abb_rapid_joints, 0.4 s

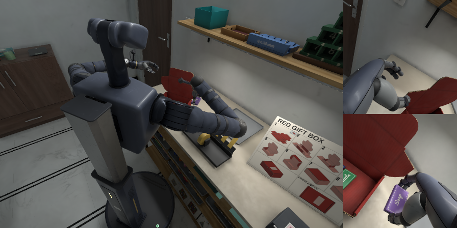R joints 50 47 -52 122 38 -90 57, 515 -184 148, 0 0 -100, 100 1 0, 66, tips 15 6 125, 23 87 125, 6 87 125, -10 43 56, -22 42 51. L joints 65 60 -73 93 115 -21 33, 629 184 223, 8 -89 -44, -100 -8 0, 49, tips 15 -14 124, 24 -79 125, 6 -79 125, -10 -40 66, -22 -39 59. Torso joints 710. Base. Camera -355 -392 807, 68 30 -67, 42 -91 2
T_ROB_R: MoveAbsJ [50.3,46.8,-51.8,122.3,38.3,-89.9,57.2], vmax, fine, tool0;
T_ROB_R: g_MoveTo 66.0;
T_ROB_R: Set_thumb [15.5,6.2,124.5];
T_ROB_R: Set_index [23.2,87.2,125.3];
T_ROB_R: Set_middle [6.1,87.2,125.4];
T_ROB_R: Set_ring [-10.2,42.7,55.7];
T_ROB_R: Set_little [-21.9,42.2,50.9];
T_ROB_L: MoveAbsJ [65.1,60.2,-72.6,93.3,114.7,-21.3,33.5], vmax, fine, tool0;
T_ROB_L: g_MoveTo 49.4;
T_ROB_L: Set_thumb [15.1,-14.5,124.1];
T_ROB_L: Set_index [23.9,-78.8,125.2];
T_ROB_L: Set_middle [6.1,-78.9,124.7];
T_ROB_L: Set_ring [-9.9,-40.3,66.0];
T_ROB_L: Set_little [-21.6,-39.4,59.2];
Set_torso [710.0];
Set_base [0.0,0.0,0.0];

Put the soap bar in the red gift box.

T_ROB_R: MoveAbsJ [54.2,27.8,-59.2,115.5,28.3,-100.1,65.7], vmax, fine, tool0;
T_ROB_R: g_MoveTo 50.8;
T_ROB_R: Set_thumb [17.9,40.4,119.5];
T_ROB_R: Set_index [22.6,68.6,123.5];
T_ROB_R: Set_middle [5.8,71.4,123.1];
T_ROB_R: Set_ring [-10.3,43.0,55.3];
T_ROB_R: Set_little [-21.4,41.9,51.2];
T_ROB_L: MoveAbsJ [65.0,60.3,-72.6,93.4,114.7,-21.3,33.5], vmax, fine, tool0;
T_ROB_L: g_MoveTo 49.2;
T_ROB_L: Set_thumb [15.2,-14.2,124.2];
T_ROB_L: Set_index [23.8,-79.0,125.2];
T_ROB_L: Set_ring [-9.9,-40.4,66.2];
T_ROB_L: Set_little [-21.2,-39.2,59.1];
